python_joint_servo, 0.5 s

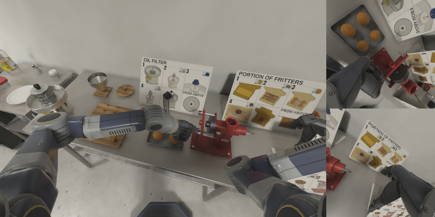R joints 22 36 39 116 -1 -114 -37, 358 -477 1071, 0 0 -100, 91 -42 0, 96, tips 15 -12 123, 21 106 124, 4 106 125, -13 107 122, -28 104 102. L joints 21 65 -95 98 59 -48 154, 423 -145 1010, -4 -96 -28, -38 -24 89, 0, tips 21 -44 80, 18 -44 123, 6 -44 74, -10 -40 66, -22 -39 60. Torso joints 669. Base. Head 0 50. Camera 112 -1 1526, 64 0 -77, 0 -100 0
right.servo_j([0.390, 0.637, 0.679, 2.019, -0.016, -1.998, -0.648])
right.gripper.move(0.096)
right.move_thumb(0.015, -0.012, 0.123)
right.move_index(0.021, 0.106, 0.124)
right.move_middle(0.004, 0.106, 0.125)
right.move_ring(-0.013, 0.107, 0.122)
right.move_little(-0.028, 0.104, 0.102)
left.servo_j([0.368, 1.130, -1.661, 1.704, 1.034, -0.843, 2.695])
left.gripper.move(0.000)
left.move_thumb(0.021, -0.044, 0.080)
left.move_index(0.018, -0.044, 0.123)
left.move_middle(0.006, -0.044, 0.074)
left.move_ring(-0.010, -0.040, 0.066)
left.move_little(-0.022, -0.039, 0.060)
torso.move(0.669)
base.move(0.000, 0.000, 0.000)
head.move(0.002, 0.871)

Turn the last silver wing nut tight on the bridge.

right.servo_j([0.390, 0.639, 0.677, 2.018, -0.018, -1.998, -0.648])
left.servo_j([0.399, 1.036, -1.703, 1.711, 0.939, -0.826, 2.692])
left.move_index(0.018, -0.042, 0.122)
